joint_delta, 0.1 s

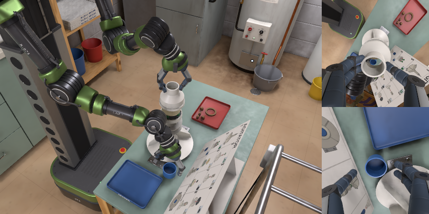R joints -10 16 64 -24 -46 -142, 617 -160 810, 0 0 -100, -96 28 0, 84, tips 0 -51 146, 12 50 147, -12 50 147. L joints -32 24 102 -32 -100 -138, 560 -8 1099, -2 0 -100, 91 40 -2, 41, tips 0 27 144, 12 -31 146, -12 -31 146. Torso joints 736. Base. Camera 814 -681 1722, -29 64 -71, 91 41 0

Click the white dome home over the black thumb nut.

R500500500500500500501t500500500i500501500m500500500 L497472467506551537485t500461481i500537485m500538484 B500500500
